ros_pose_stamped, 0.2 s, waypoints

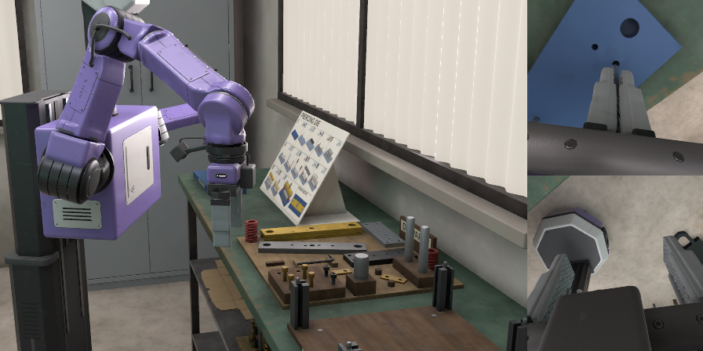R 417 -384 1022, 0 0 -100, 0 -100 0, 94. L 166 695 857, 1 0 -100, -55 -83 0, 7. Base. Camera 642 -1477 1404, -14 96 -25, 99 15 0
right_pose: {position: {x: 0.4168, y: -0.3842, z: 1.0219}, orientation: {x: -1.000, y: 0.000, z: 0.000, w: 0.000}}
right_gripper: {position: 0.0940}
left_pose: {position: {x: 0.1658, y: 0.6955, z: 0.8570}, orientation: {x: -0.958, y: 0.288, z: -0.003, w: 0.001}}
left_gripper: {position: 0.0065}
base: {forward: 0.0000, left: 0.0000, turn_left: 0.000}

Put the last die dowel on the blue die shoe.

left_pose: {position: {x: 0.1654, y: 0.6947, z: 0.8498}, orientation: {x: -0.958, y: 0.288, z: 0.002, w: 0.003}}
left_gripper: {position: 0.0000}
